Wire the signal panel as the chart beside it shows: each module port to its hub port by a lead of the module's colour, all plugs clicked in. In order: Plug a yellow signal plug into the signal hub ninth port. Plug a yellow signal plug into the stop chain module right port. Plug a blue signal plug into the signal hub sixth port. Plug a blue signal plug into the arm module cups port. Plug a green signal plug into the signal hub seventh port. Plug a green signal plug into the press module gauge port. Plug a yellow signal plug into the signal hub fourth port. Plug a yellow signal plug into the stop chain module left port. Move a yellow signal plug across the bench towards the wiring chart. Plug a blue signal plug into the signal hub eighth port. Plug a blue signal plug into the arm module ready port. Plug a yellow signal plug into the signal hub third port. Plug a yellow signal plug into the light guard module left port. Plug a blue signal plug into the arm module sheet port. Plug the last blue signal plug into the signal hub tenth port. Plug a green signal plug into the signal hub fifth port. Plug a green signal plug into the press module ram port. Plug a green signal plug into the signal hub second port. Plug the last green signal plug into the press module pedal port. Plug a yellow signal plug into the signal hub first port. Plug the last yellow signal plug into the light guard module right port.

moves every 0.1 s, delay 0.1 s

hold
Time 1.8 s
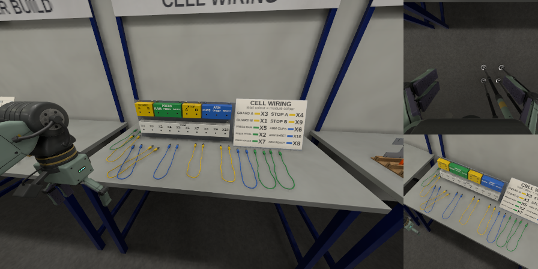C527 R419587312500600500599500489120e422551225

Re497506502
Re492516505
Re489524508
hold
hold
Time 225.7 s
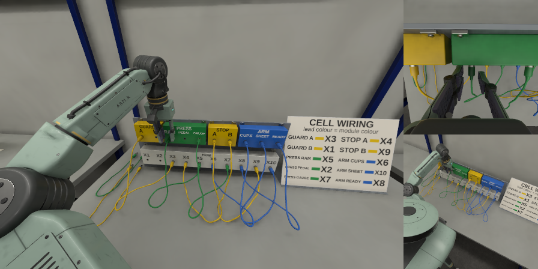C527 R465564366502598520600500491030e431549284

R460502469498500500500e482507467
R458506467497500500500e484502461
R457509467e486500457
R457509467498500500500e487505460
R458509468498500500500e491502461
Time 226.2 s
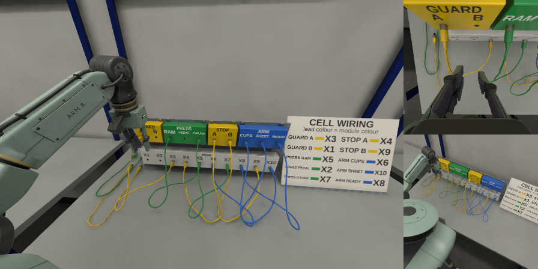C527 R444566350502599517600500491030e423551266

R458510468497500500482e494499460
R458509468e495501464
R457510468497500500500e495507469
R458513468497500501500e500499466
R460517469497500501500e501500466
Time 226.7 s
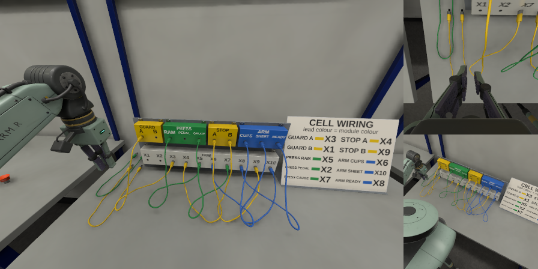C527 R422571333502599513600499491012e419553247

R468527475e497511474
R476541483497500500500e493523482
R487550492497500500500e496516485
R495552497497500501500e499508487
R500549500498500501500e498510491
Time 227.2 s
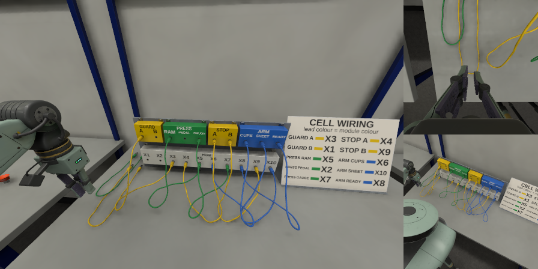C527 R410590323502600509600499491012e418558234

R501543501e496515496
R501532501499500500500
R500521500
R500509500
R500503500
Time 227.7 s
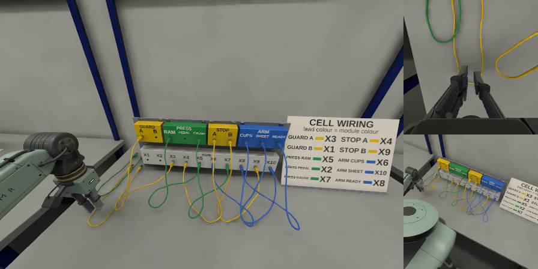C527 R410607324501600507600500491012e416564231

hold
hold
Re499504501
Re496516503
Re494526506
Re493532511
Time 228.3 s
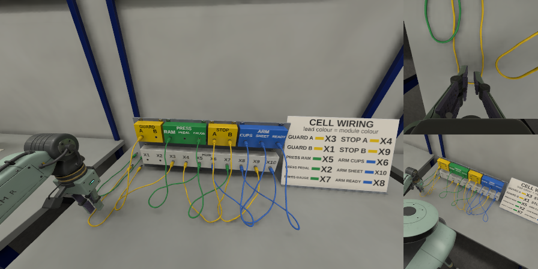C527 R410608324501600507600500491012e416568232

Re495530511
R500504500e496527510
R499511500499499501500
R499517500
R500523499498500500500
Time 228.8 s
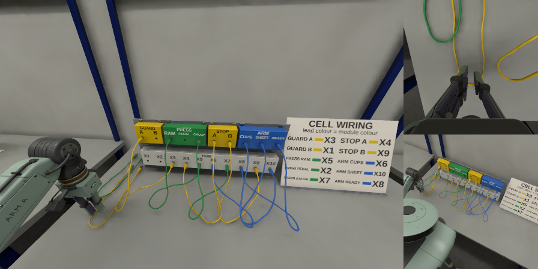C527 R410612324500600506600500492012e413583236

R500518498
R499511495
R498504488499500501500
R498501478e502499482
R497500469498500500500e503500473
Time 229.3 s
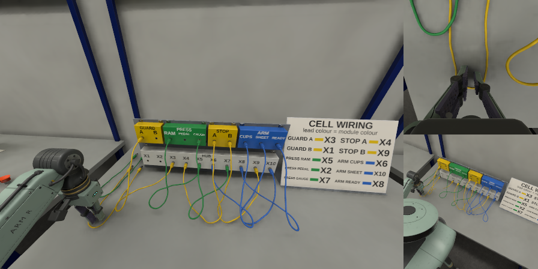C527 R409618320500600504600500491012e413587233

R495500460497500500500e506502469
R495500459496500500500e507501469
R496499464e507501473
R497493476498500500500e506489481
R499483492e504470492
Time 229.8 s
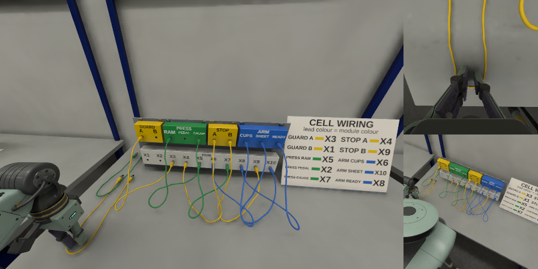C527 R407617301500600500600500491012e417586218

R499476511e502453506
R495477531e501445522
R491484545501500499500e499454536
R489492552502500500500e496476543
R489498553503500500500e494494546
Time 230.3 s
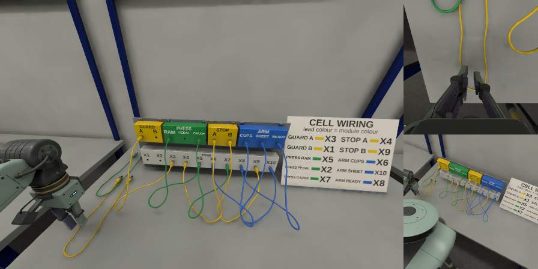C527 R405607314500600499600500491012e417566224

R489501553e495501548
R489500551502500500500e498500547
R490501547503500501500e500501543
R491501542e502502538
R492501534502500501500e503501531
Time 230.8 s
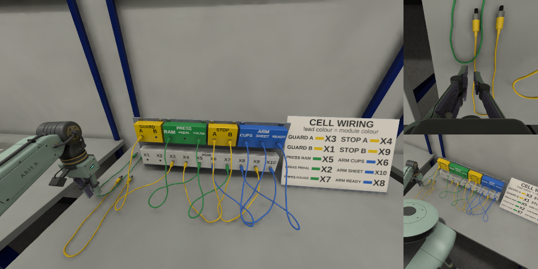C527 R399607339501600503600500491012e416563249

R494500529
R495501522
R497501514501500500500
R498501507
hold
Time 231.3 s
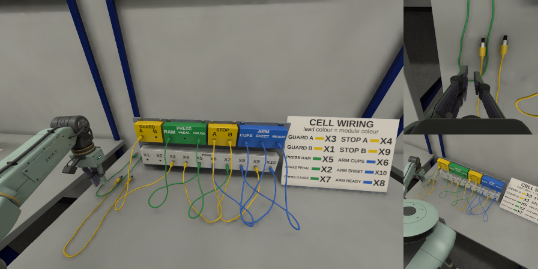C527 R396607351501600504600500491012e417564262

hold
hold
R500508499
R500517499501500500500
R500523500
R500522500
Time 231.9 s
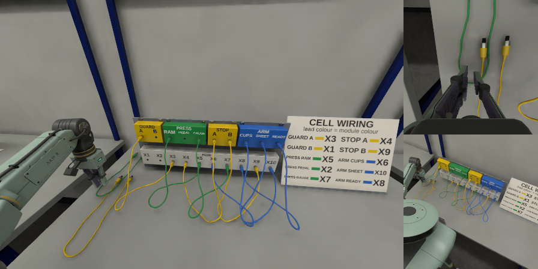C527 R396610351500600505600500491012e417566261

R500515496
R499508491e498501489
R498502484
R498500477
R497500466
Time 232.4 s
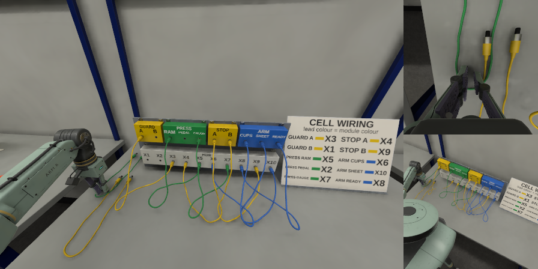C527 R396617348500600506600500491012e415569257

R496500457e498499457
R495500452e500499453
R496500455e502500457
R497498464
R498494477
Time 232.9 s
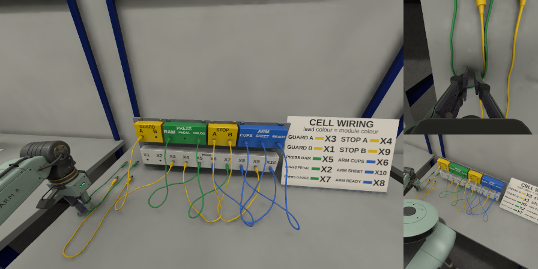C527 R394617327500600506600501491012e415570236

R500482496
R504473514500500500500
R509476534502501500500e500486530
R513487547503502500500e500490538
R516495555503503500500
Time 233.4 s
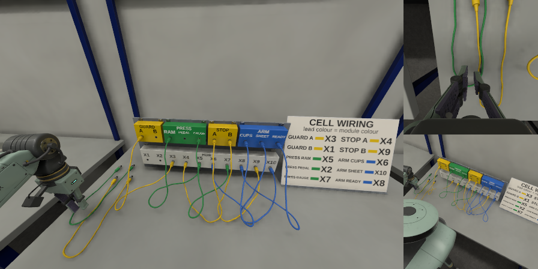C527 R395608327500600507600500491012e415566237

R516499556504502500518
R516500555504502499500e504502545
R516500555504502499500e507500544
R515500551504502500500
R512500543504502501500
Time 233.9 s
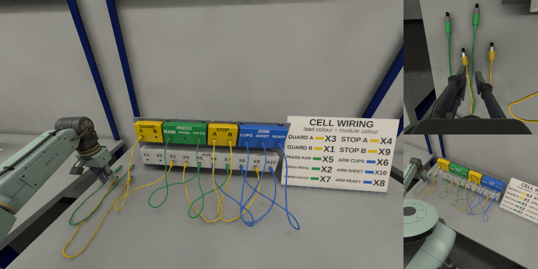C527 R404606356502599513599499487022e417565261

R510500537504502500500
R509500531503501500500
R507500524502501500500e507500519
R505500518e507497514
R502500510e504498507
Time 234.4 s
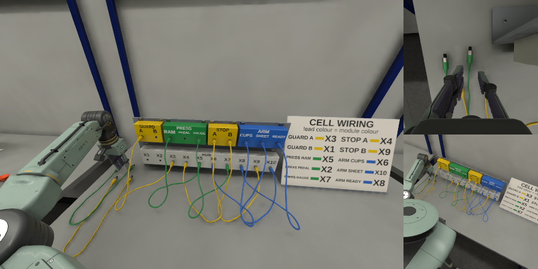C527 R409607374503598517599500484030e421567277

hold
R500499500501500500500
R500500500
R500501501
R499508504500501500500
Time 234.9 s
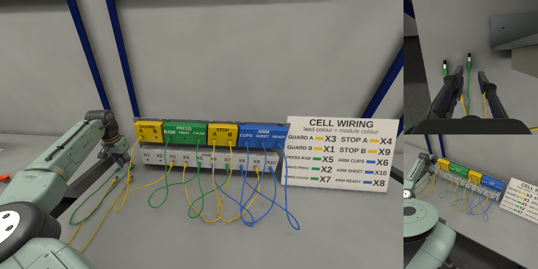C527 R409606377503598518599500483030e422566279

R498514506500502500500
R498520507500503500500
R499521507
R500517505
R500509503
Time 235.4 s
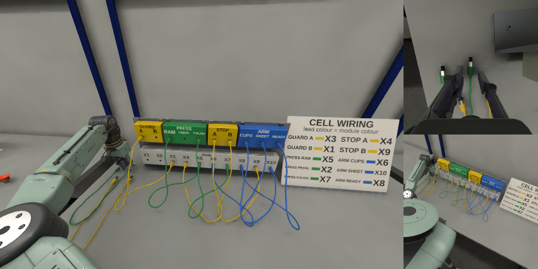C527 R409614380504598518598500480030e422571281

R500504501
hold
R500501500500500500470
hold
hold
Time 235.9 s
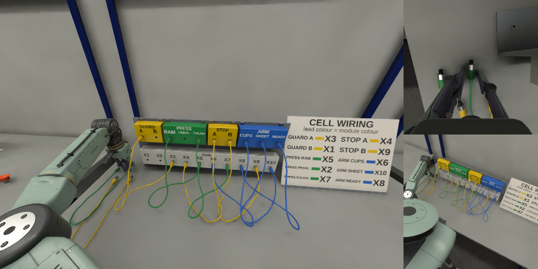C527 R409616380503598518598500480028e422572282

hold
hold
hold
hold
hold
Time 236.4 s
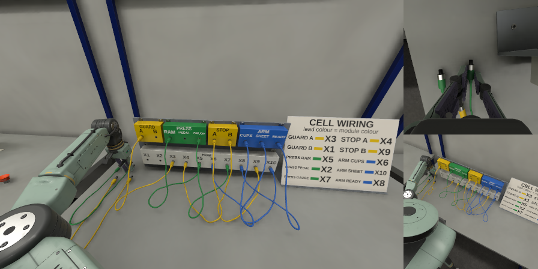C527 R409616380503598518598500480014e422572282

R500493499
R500484498
R500469494e502483495
R499458488e502477492
R498451482e502474488
R498450480e503475487
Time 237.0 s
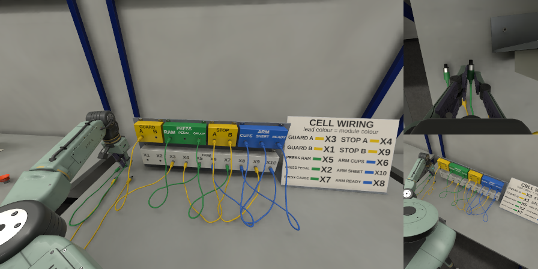C527 R409605378503598518598500480014e422566280

R498449479500499500500e503475487
R498450478e504476488
R499451478e506476489
R502453478500499499500e506478490
R514458477e504480485
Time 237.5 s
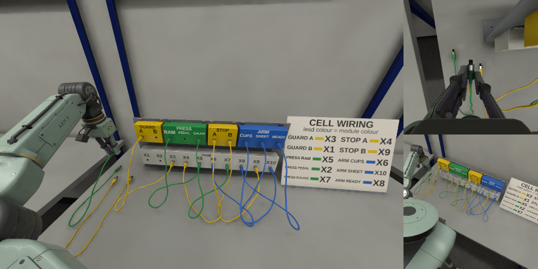C527 R408579367503598519598501481014e424553273

R527467477500498500500e500487481
R540481479500498500500e496496481
R548493482e494503483
R552499483500499499500e495503485
R553501484500498499500e497500486
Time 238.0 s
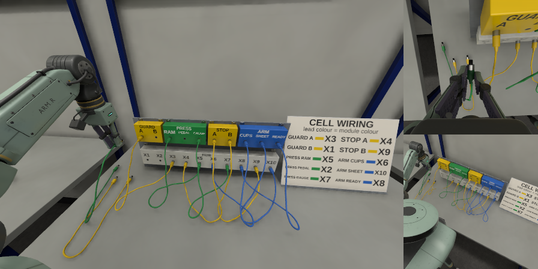C527 R423565356502598520599501484014e424548264

R552507487500498499500e498499490
R547516493500498499500e498502495
R536530503500498499500e496509501
R522542513500498499500e494517507
R511549520e493521511
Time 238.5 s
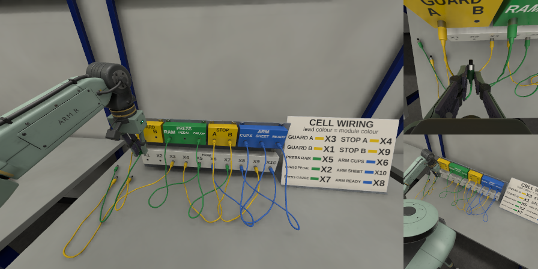C527 R447571351501598521599501488014e422549260

R505549521501499499500e494522512
R503544519501499499500e495519510
R502537516
R501526512501499500500
R501518508
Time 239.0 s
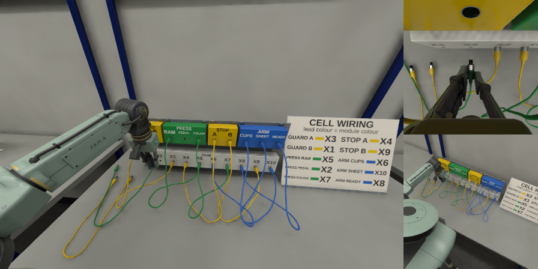C527 R450594361502598521600500490014e420559266

R501509504
hold
hold
hold
hold
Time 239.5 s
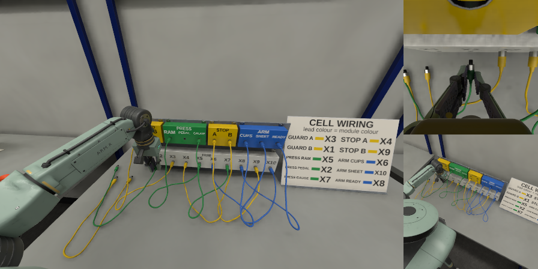C527 R450599363502598522600500491014e419561267

R500500502
R500500504
R500500506
R500500506
R500500506
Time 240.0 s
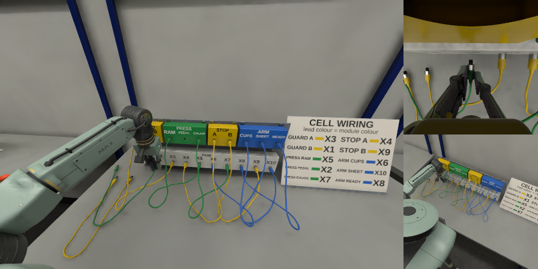C527 R450599364502598522600500491014e420561268

R501500506
R501500506
R501500505
R500500505
R500500506
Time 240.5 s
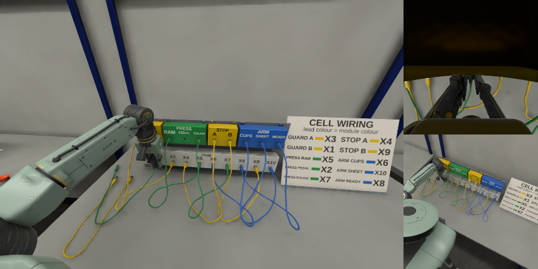C527 R451599367502598522600500491014e420561271

R500500508e503496505
R501500508
R501500509
R501500509
hold
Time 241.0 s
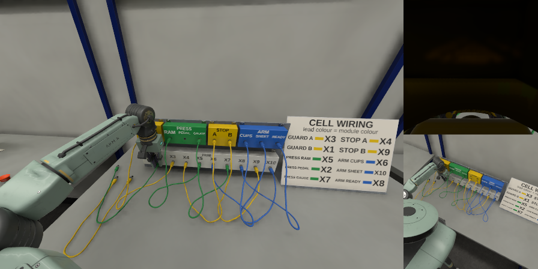C527 R451599369502598521600500491014e422560274

hold
R500500503
R500500501502500500516
hold
hold
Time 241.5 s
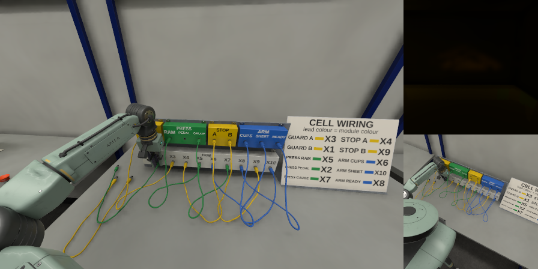C527 R451598370502598521600500491018e422560274

R499500500
hold
hold
R500499500
R500493498
R500485496
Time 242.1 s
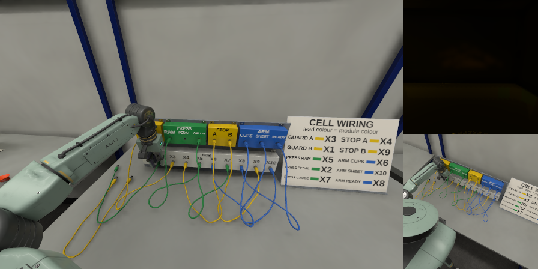C527 R451598370502598522600500491030e421560273

R499475493500499500500
R499469490e504484494
R499466489e505481493
R500466488
R499465487499499500500
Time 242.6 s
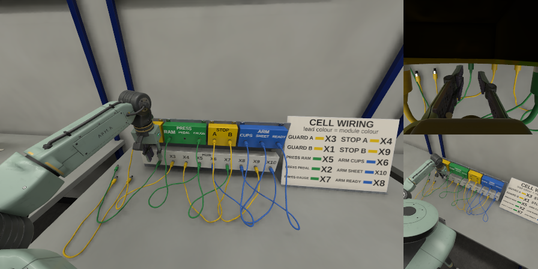C527 R450586366502598522600500492030e423554271

R497464486
R492458484500498500500
R484458483500497500500e502493496
R469468485499495500500e500497495
R456487490499494500500e497501492
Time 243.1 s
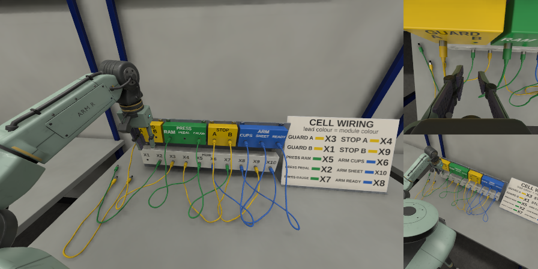C527 R447565358501598522600500495030e425547267

R448503496499493500500e497500489
R449515502499493500500e496504492
R453525508499493500500e496508498
R457531512500493501500
R461537516500492501500
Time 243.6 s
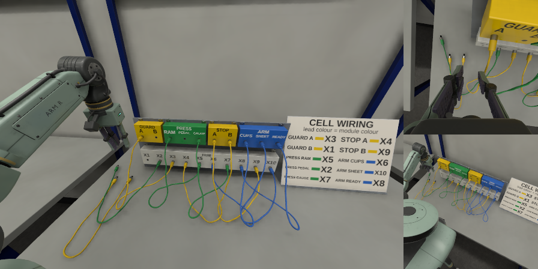C527 R423567356500598520600499506030e423549264

R468539519500493500500
R470542522500493500500
R472541523500494501500e499517516
R472543524500494501500e500518519
R473542524500495501500e502518521
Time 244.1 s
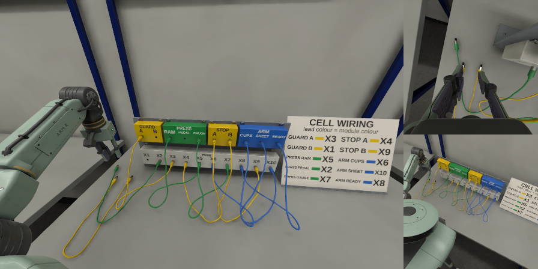C527 R406586366497598519598499518030e421559271

R475539524500496501500e504518522
R477534521e505516521
R484524516501499501500
R489515510501499501500
R495507506
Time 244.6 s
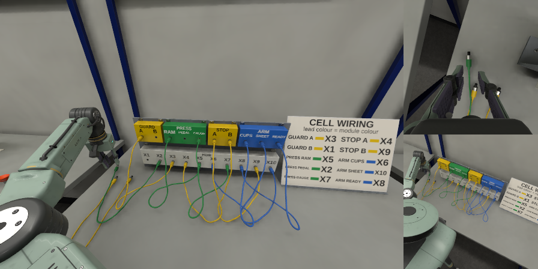C527 R393605376496598518597499524030e423567282

hold
hold
hold
R500507501499500500500
R500515503
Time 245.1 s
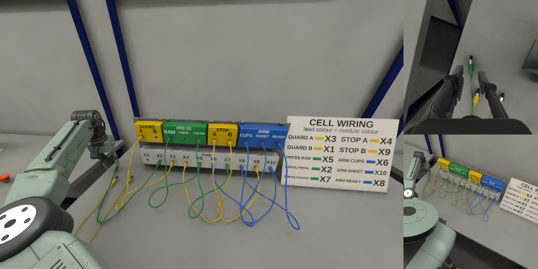C527 R392606378495598519597500525030e423568283

R500521504
R500521504
R500516503499500500500
R500509502
R500503501
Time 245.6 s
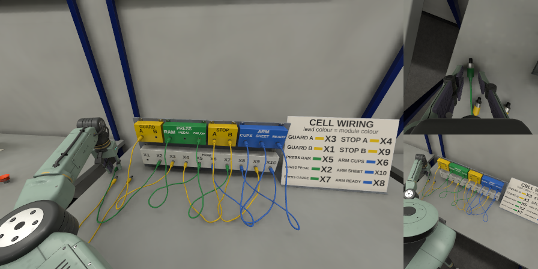C527 R392615379496598518597500525030e423573285

R500502500
R500501500500500500470
hold
hold
hold
